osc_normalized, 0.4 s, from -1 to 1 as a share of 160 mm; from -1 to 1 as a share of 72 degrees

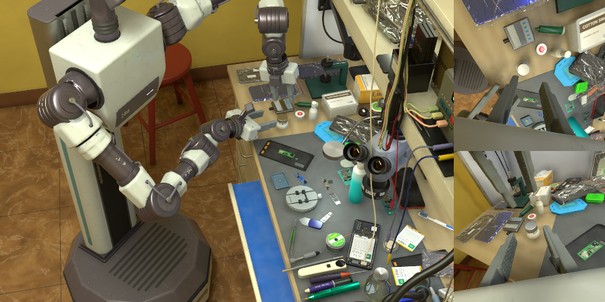R 347 341 67, 27 91 -33, 96 -28 0, 51. L 367 399 111, 14 9 -99, 96 21 16, 40. Camera 1129 -978 1499, -41 57 -72, 82 57 -2

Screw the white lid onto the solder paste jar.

[-0.008, -0.026, 0.032, 0.000, 0.000, 0.000, 0.02, 0.000, 0.000, 0.000, 0.000, 0.000, 0.000, 0.22]
